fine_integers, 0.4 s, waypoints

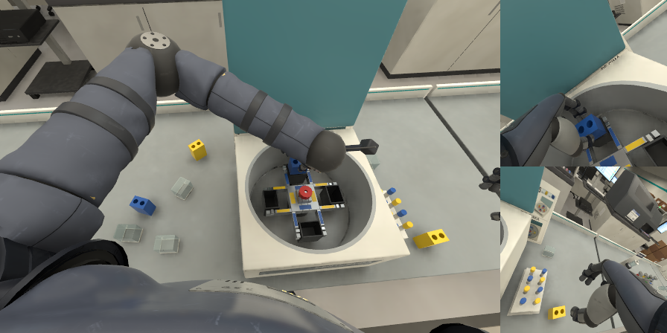R 378 -422 276, -1 0 -100, 99 -16 -1, 50, tips 15 14 124, 24 79 125, 6 79 125, -10 40 66, -21 39 60. L 461 -51 172, 1 -2 -100, -95 -30 -1, 27, tips 15 -25 124, 23 -67 125, 6 -67 126, -10 -43 56, -22 -41 51. Base. Camera 117 14 666, 51 11 -85, 21 -98 0
37758,-42237,27632,-23855,-20373,55,5021,1499,1408,12431,2399,7929,12545,648,7928,12491,-990,4026,6622,-2103,3878,5981,46133,-5147,17215,25236,-18572,331,2711,1508,-2473,12408,2343,-6688,12550,644,-6682,12557,-1016,-4337,5574,-2186,-4146,5133,0,0,0

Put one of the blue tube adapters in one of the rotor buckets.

37750,-42238,27633,-23856,-20375,57,5043,1509,1396,12431,2401,7978,12542,650,7880,12487,-994,4035,6624,-2078,3868,5982,46199,-5117,16240,25259,-18564,316,1230,1707,-4969,11608,2175,-5454,12158,583,-5477,12125,-1048,-4283,5582,-2111,-4057,5220,-4,0,-1
